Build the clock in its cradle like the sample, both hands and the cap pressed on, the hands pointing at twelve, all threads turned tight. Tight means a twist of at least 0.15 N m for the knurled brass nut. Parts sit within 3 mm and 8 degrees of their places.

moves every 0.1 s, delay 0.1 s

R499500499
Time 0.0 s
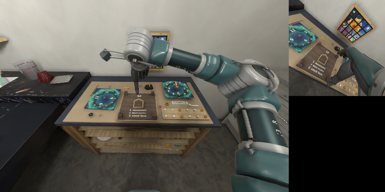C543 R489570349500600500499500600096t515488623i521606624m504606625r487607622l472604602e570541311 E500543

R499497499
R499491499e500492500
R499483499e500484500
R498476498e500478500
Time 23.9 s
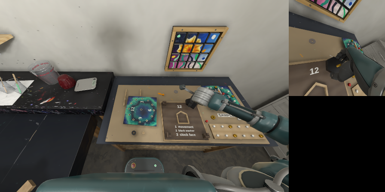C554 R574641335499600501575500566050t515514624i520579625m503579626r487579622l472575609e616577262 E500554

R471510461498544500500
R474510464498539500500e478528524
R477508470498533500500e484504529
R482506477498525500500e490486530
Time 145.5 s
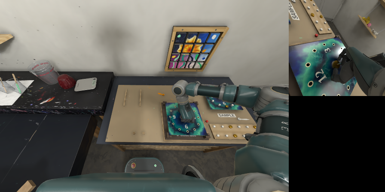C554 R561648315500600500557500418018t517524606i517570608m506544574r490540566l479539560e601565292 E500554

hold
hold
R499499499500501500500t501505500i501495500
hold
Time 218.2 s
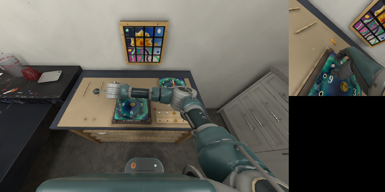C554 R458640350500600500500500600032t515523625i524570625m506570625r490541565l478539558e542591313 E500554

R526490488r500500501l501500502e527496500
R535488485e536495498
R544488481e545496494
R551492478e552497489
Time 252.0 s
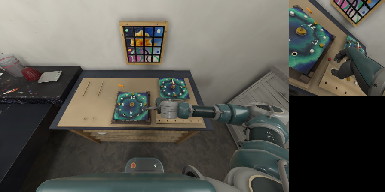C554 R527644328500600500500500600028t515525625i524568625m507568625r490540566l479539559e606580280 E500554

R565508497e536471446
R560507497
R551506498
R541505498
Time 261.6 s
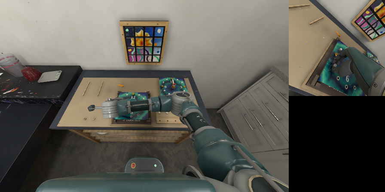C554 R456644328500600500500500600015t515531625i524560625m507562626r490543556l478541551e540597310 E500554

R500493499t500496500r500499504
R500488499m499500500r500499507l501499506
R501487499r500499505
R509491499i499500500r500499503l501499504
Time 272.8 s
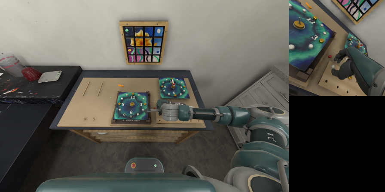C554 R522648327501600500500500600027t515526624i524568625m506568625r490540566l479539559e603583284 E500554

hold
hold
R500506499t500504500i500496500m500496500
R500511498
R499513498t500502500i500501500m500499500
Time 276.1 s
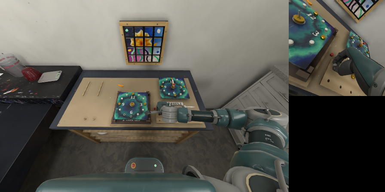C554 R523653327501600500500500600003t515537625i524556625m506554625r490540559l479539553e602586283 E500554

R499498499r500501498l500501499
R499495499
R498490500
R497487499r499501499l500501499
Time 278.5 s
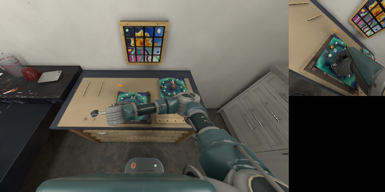C554 R464641320501600500500500600003t515537625i524556625m507554626r490542556l478541551e546597309 E500554

R501501500i497488495m499492496r500501500l500501500
R502502500
R501502500
R500502499
R499503499
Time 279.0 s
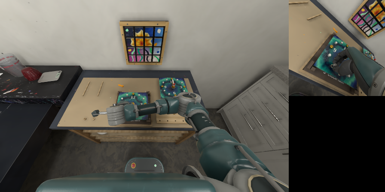C554 R465641320501600500500500600002t515537625i524556625m506554625r490543556l478542551e547597309 E500554

R499504499
R499504499
R499504499
R499504500
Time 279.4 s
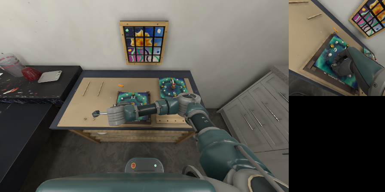C554 R465643320501600500500500600002t515537625i524556625m506554625r490543556l478542551e547598309 E500554

R499504500
R500504499
hold
hold
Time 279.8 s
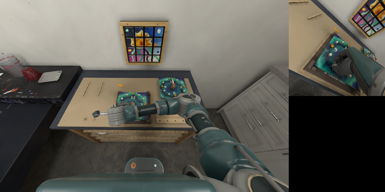C554 R465643320500600500500500600002t514537625i524555625m506553625r490543556l478542551e547598309 E500554

hold
R499504500t502519493m500494497
R499505500
hold
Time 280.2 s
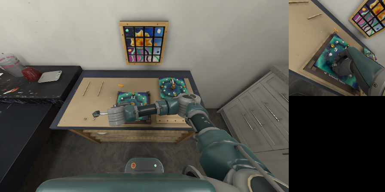C554 R465643321500600500500500600002t514536625i524555625m506553624r490543556l478542551e547598309 E500554

hold
R500504499
Rm500495499
hold
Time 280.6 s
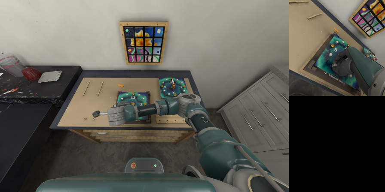C554 R465643320500600500500500600002t514536625i524555625m506553625r490543556l478542551e547598309 E500554

hold
R500502499
R500499499
R499498499
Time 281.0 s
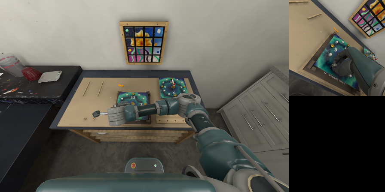C554 R465643320500600500500500600003t514536625i524555625m507553625r490543556l478542551e547598309 E500554

R499496499
R499494499
R499494499
hold
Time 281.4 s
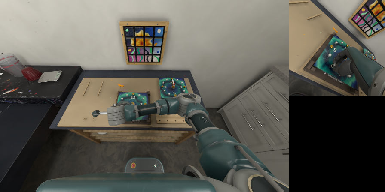C554 R465642320500600500500500600003t514536625i524555625m507554626r490543556l478542551e547598309 E500554

R499500499
hold
R500501499
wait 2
Rt504519493m499493496
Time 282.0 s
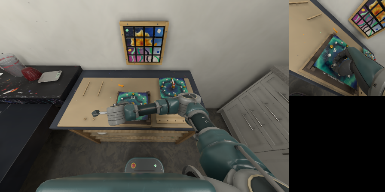C554 R465641320501600500500500600003t514536625i524555625m507554626r490543556l478542551e547598309 E500554

hold
R499500499
hold
Rt502514496i497491497m500497499
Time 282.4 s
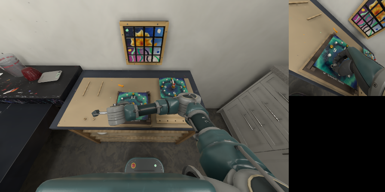C554 R465641320501600500500500600002t515537625i524555625m506553625r490543556l478542551e547598309 E500554

R498501498
hold
R498502498i498490496m500496498
R499503499
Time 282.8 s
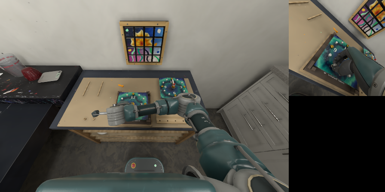C554 R465642320501600500500500600003t515537625i524556626m506554626r490543556l478542551e547598309 E500554

R499504499
R499504499
R499504499
R499503499
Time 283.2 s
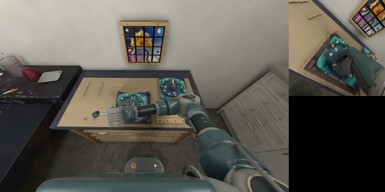C554 R465644320501600500500500600003t515536625i524556625m506554626r490543556l478542551e547599308 E500554

hold
hold
hold
R500501499t501507498i499495498m500498499
Rt499500500i500499500m500499500e501497502
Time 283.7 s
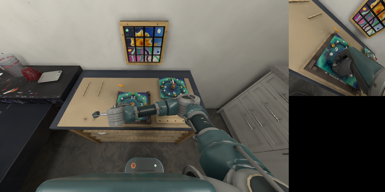C554 R465644320500600500500500600003t515536625i524556625m506554626r490543556l478542551e547599308 E500554

R499501499t500499500i500501500m500501500
Rt500498500i500502500m500502500
Rt501498500m500503500
Rt501497500i499502500m500503500
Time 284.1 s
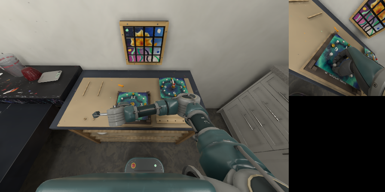C554 R465644320500600500500500600008t514534625i525558626m506556626r490543556l478542551e547598308 E500554

Rt501492499i499508499m500509499r500498503l501498502
Rt501487499i500512500m500513500r500497504l500499503
R499497499t500488499i500509500m500511500r500498506l501498505
R500493499t500495500l500500504
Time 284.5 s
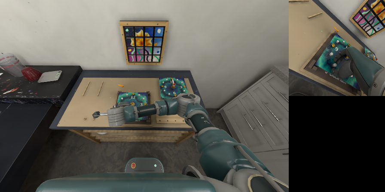C554 R465644320501600500500500600031t515523624i524569626m506568626r490540560l478540554e547598308 E500554

R500489499t500501500l500500502
R501488499r500500502l500500502
R509490500r500500502
R521495501r500500502
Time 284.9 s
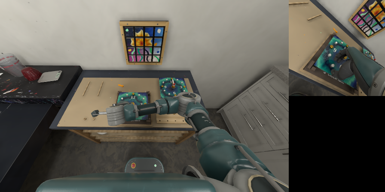C554 R466640320500600500500500600032t515523624i524570626m506570625r490540564l478540558e548597309 E500554

R535498502r500500502l501500501e537493497
R546498503e549490493
R557497504l501500501e561487486
R565499504l500499501e570484478
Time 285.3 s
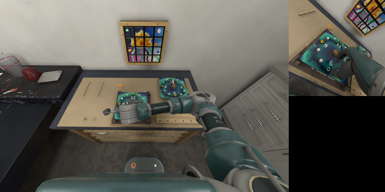C554 R481639321500600500500500600031t515523624i524570626m506570625r490540566l479540559e561595308 E500554

R569503504e573481469
R570507504e572480460
R569510504e567478453
R569512504e561475448
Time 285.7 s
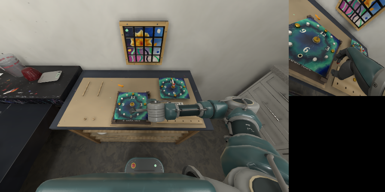C554 R509641323500600500500500600031t515523624i524570626m506570625r490540566l478539559e589588296 E500554

R567512505e552474446
R563511504e542474448
R554509504e531476456
R543508503e522480465
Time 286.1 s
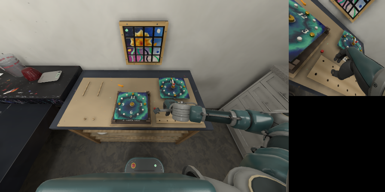C554 R536646326501600500500500600031t515523624i524570626m506570625r490540566l478539559e610577275 E500554

R531505503
R520504501
R510502500
hold
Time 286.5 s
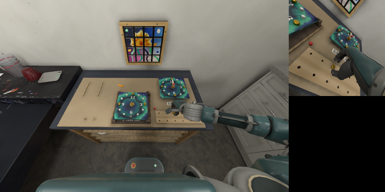C554 R548648327501600500500500600031t515523624i524570626m506570625r490540566l478539559e617571264 E500554

hold
hold
R499499499
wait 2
R499506499t500501500i500499500m500499500
R499511499t500506499i500497499m500497499r500500499l501500499
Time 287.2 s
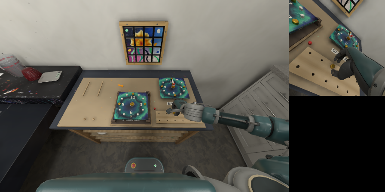C554 R548648327501600500500500600031t515523624i524570626m506570625r490540566l478539559e617571264 E500554

R499513499t500502500i500497500m500498500r500500501l501500500
R499510499t500503500i500498500m500498500r501500500
R499506499t500509498i499496499m500496499r500501498l500501499
Rt500501500i500499500m500499500r500501500l500500501
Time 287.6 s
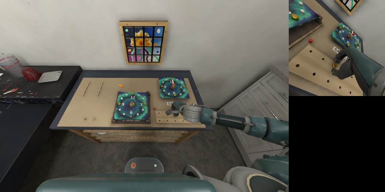C554 R548653327501600500500500600025t515527624i524567625m506568625r490540566l479539559e616573264 E500554

Rt500497500i500501500r500500501l500500501
Rt500495501
hold
hold
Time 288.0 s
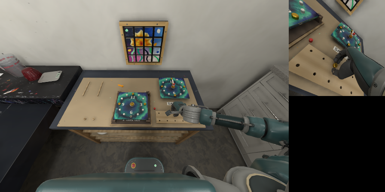C554 R548654327501600500500500600024t515527624i523566625m506566625r490540566l479539560e616573264 E500554

Rt500504500i500497500m500495500
hold
Rt500504500i500496500m500495500
Rt500504500i500496500m500495500
Ri500496500m500495500
